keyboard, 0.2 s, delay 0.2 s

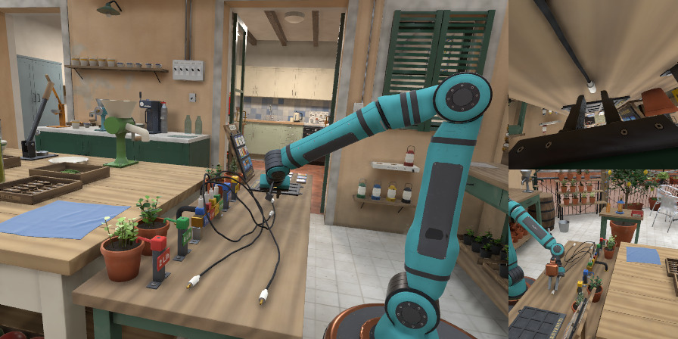R 97 346 1186, 3 70 71, -100 0 4, 29. Camera 382, 1 20 98, 100 -6 0

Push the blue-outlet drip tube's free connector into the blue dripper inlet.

> f3
